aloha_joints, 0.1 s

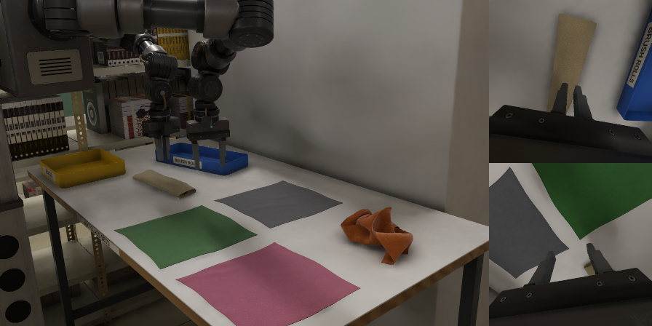R joints 86 36 -115 122 -68 -17 104, 399 -245 132, 0 0 -100, -94 35 0, 60. L joints 81 2 -113 102 -68 -14 104, 399 31 96, 0 0 -100, 100 8 0, 13. Torso joints 858. Base. Camera -282 -1322 514, 57 77 -29, 80 -60 -4
[1.406, 0.033, -1.978, 1.773, -1.195, -0.241, 1.810, 0.12, 1.505, 0.626, -2.013, 2.126, -1.185, -0.294, 1.810, 0.55, 0.858, 0.000, 0.000, 0.000]

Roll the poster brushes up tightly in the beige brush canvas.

[1.405, 0.033, -1.978, 1.774, -1.194, -0.243, 1.809, 0.10, 1.505, 0.626, -2.013, 2.126, -1.185, -0.294, 1.810, 0.55, 0.858, 0.000, 0.000, 0.000]
